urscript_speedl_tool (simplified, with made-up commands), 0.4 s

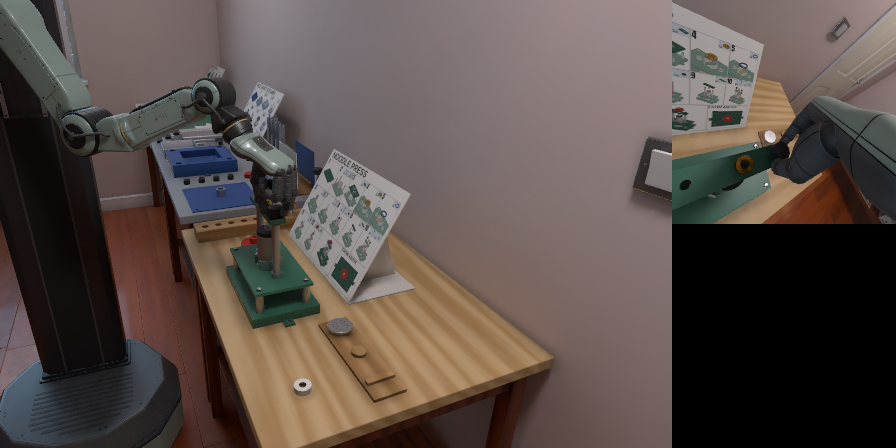R -123 386 951, 0 100 -4, 93 -2 -37, 14, tips 18 33 149, 21 78 150, 8 54 83, -14 51 74. Base. Camera 1397, 1 40 91, 100 -3 0

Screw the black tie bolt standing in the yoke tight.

speedl(in_tool([0.000, 0.000, 0.000, 0.00, 0.00, 0.00]), a=5)
rq_move(214)
set_thumb([-0.029, -0.026, 0.006])
set_index([0.020, 0.025, 0.006])
set_middle([0.000, 0.000, 0.000])
set_ring([0.000, 0.000, 0.000])
set_base([0.000, 0.000, 0.000])
